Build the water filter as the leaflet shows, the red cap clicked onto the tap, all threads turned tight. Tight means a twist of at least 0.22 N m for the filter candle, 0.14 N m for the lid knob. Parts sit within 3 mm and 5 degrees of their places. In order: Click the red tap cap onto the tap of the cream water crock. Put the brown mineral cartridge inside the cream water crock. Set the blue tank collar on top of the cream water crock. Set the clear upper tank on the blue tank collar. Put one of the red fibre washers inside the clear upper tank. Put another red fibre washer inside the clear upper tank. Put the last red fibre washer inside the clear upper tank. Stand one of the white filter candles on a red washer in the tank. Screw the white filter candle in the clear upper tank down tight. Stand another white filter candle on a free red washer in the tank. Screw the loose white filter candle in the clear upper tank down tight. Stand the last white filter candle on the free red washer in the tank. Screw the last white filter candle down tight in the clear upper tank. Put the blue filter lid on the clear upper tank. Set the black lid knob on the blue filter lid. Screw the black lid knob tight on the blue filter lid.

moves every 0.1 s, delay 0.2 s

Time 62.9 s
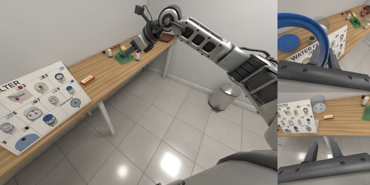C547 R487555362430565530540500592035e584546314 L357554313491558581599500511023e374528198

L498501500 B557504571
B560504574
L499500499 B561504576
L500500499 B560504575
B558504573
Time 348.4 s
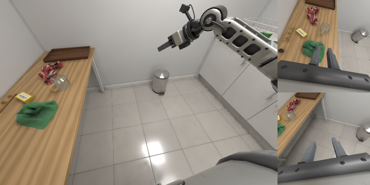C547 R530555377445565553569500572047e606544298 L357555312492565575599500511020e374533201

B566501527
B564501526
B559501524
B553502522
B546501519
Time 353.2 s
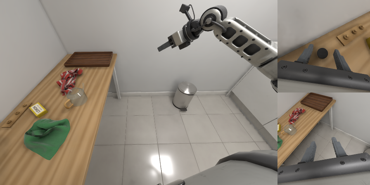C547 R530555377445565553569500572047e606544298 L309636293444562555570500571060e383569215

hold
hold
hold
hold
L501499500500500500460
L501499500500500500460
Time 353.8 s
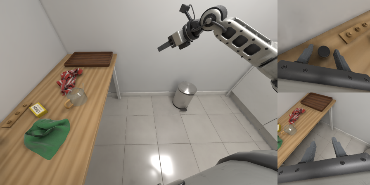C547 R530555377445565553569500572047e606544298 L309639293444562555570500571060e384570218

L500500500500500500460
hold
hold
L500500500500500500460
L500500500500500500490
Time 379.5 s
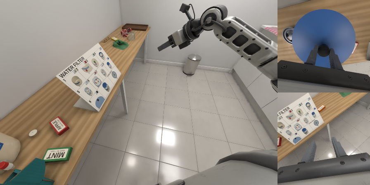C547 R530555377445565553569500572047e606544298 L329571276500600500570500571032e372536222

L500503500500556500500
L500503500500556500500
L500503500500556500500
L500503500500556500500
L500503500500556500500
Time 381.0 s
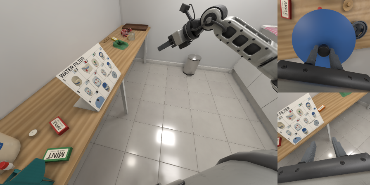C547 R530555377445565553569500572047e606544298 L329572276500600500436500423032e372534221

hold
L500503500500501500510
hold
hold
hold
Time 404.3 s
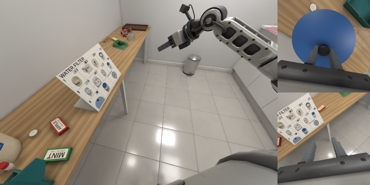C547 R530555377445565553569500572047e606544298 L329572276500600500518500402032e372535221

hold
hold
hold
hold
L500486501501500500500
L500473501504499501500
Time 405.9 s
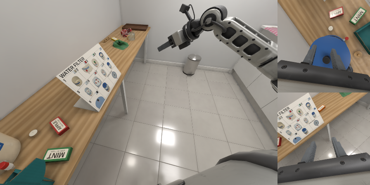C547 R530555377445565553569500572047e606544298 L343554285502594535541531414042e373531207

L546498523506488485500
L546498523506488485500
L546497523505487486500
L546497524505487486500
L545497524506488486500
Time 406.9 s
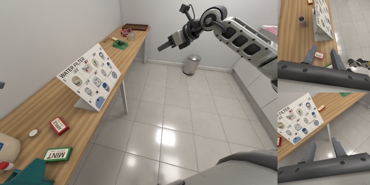C547 R530555377445565553569500572047e606544298 L396552312527575560587508451042e372535211

L507509504503495497500
hold
hold
hold
hold
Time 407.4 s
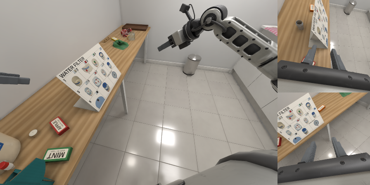C547 R530555377445565553569500572047e606544298 L406555317527568568593500463042e372535212

hold
hold
hold
hold
hold
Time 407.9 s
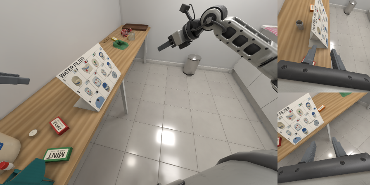C547 R530555377445565553569500572047e606544298 L405555317527568568593500463042e372535212

hold
hold
hold
hold
hold
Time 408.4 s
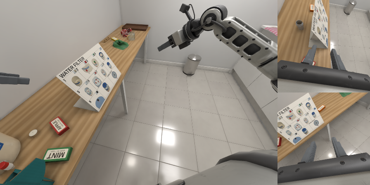C547 R530555377445565553569500572047e606544298 L405555317527568568593500463042e372535212

done
